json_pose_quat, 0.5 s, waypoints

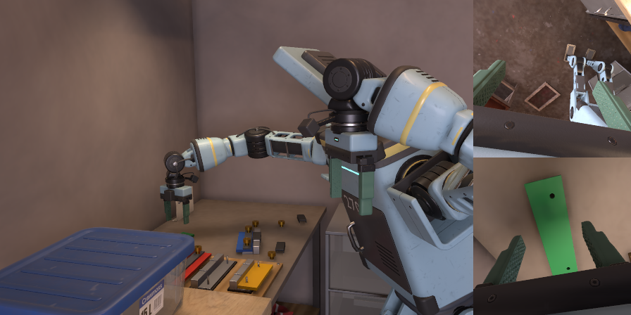R 554 -540 81, 0 0 -100, -70 71 0, 72. L 311 368 365, 0 1 -100, 0 -100 -1, 110. Base. Camera 661 1129 589, -19 -97 -17, -98 20 -3
{"right": {"position": [0.554, -0.540, 0.081], "rotation": [0.001, 0.379, -0.925, 0.002], "gripper": 0.072}, "left": {"position": [0.311, 0.368, 0.365], "rotation": [0.003, -1.000, 0.000, 0.002], "gripper": 0.110}, "base": [0.000, 0.000, 0.000]}

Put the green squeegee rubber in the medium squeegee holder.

{"right": {"position": [0.592, -0.503, 0.035], "rotation": [-0.002, 0.380, -0.925, 0.004]}}
